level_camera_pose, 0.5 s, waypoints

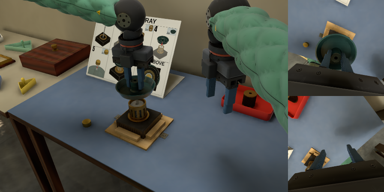R 162 372 527, 0 100 0, 31 0 -95, 68. L -53 400 675, 0 100 0, 90 0 -43, 29. Base. Camera 570, -4 55 83, 100 7 0
R540593382500600500531500405068 L487600419500600500590500457029 B500500500

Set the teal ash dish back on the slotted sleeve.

L487604419500600500590500457000
